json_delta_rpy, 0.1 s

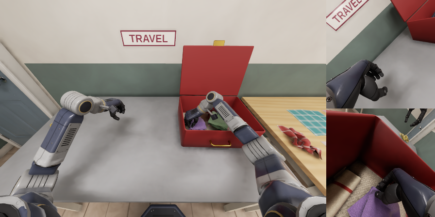R 574 -179 836, 0 -7 -100, -3 100 -7, 1, tips 16 35 125, 21 51 126, 5 52 126, -13 47 121, -28 49 110. L 529 234 986, 13 -4 -99, -96 25 -13, 30, tips 15 -24 124, 21 -69 125, 4 -70 125, -12 -70 121, -27 -72 109. Base. Head 0 42. Camera 118 0 1406, 74 0 -67, 0 -100 0

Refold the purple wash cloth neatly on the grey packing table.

{"right": {"position": {"x": 0.6, "y": -0.9, "z": 8.4}, "grip": 0.00}, "left": {"grip": 0.31}}
